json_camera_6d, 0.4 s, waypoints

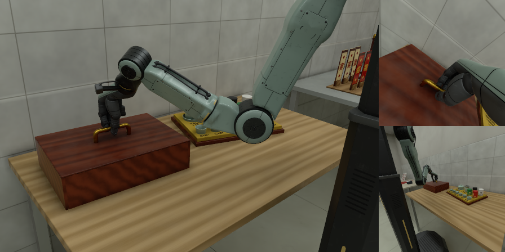R -240 5 1021, -6 90 42, -58 -37 72, 8, tips 20 42 149, 31 69 150, 8 69 150, -14 48 79. Base. Camera 555, 3 -92 -40
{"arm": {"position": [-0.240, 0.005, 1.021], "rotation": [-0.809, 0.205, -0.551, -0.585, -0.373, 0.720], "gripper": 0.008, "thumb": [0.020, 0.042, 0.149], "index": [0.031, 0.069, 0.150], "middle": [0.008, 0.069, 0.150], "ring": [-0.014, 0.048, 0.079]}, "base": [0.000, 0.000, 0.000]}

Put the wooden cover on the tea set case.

{"arm": {"position": [-0.240, -0.004, 1.017], "rotation": [-0.812, 0.207, -0.546, -0.582, -0.374, 0.722], "gripper": 0.000, "thumb": [0.021, 0.057, 0.144], "index": [0.030, 0.062, 0.147], "middle": [0.007, 0.062, 0.147], "ring": [-0.014, 0.048, 0.074]}, "base": [0.000, 0.000, 0.000]}
